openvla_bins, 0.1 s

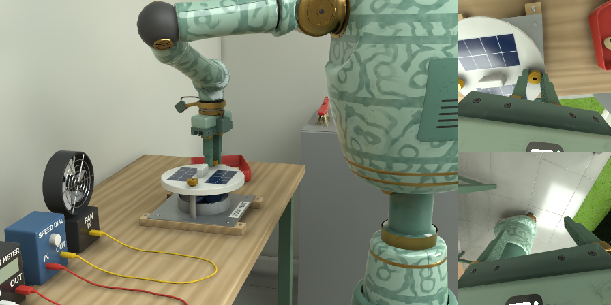R 608 59 1843, 1 96 27, 97 -8 24, 110. L -41 19 1540, 2 96 26, 58 -22 78, 25. Base. Camera 545, -1 -96 -27

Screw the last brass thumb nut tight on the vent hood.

128 128 128 128 128 128 255 128 128 128 129 172 141 0 128 128 128
